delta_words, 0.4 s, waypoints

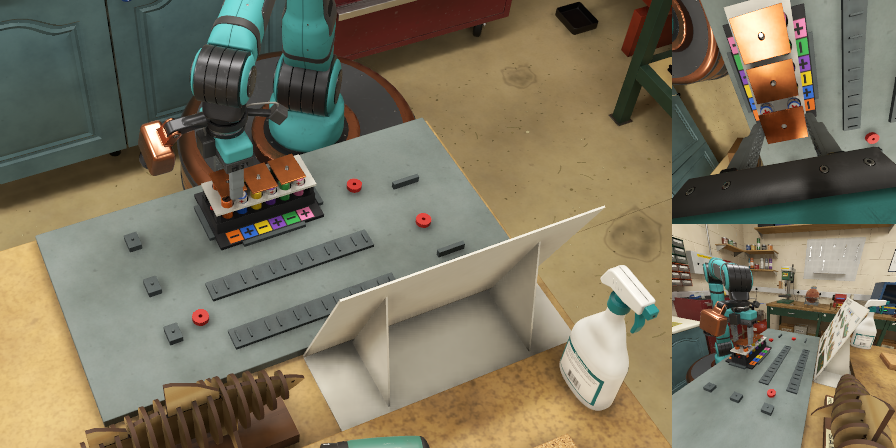R -117 1292 1168, 0 100 0, 44 0 -90, 58. Base. Camera 1411, 4 77 64, 100 -5 0

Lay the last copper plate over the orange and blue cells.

R right 1 down 4 away 3 tipaway 0 close 4 B500501500
